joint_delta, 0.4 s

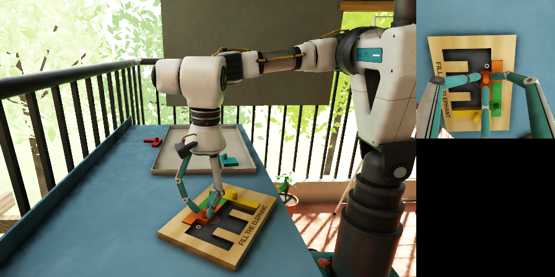R joints 92 -2 -87 76 -99 92 -45, 500 194 44, 1 -1 -100, 53 -85 1, 24, tips 0 -18 199, 16 9 199, -16 9 199. Torso joints 231. Base. Camera 465 691 386, 5 -94 -33, -100 -5 0

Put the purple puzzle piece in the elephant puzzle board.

R532621526593535529404501t500500500i501501500m500500500 B500500500
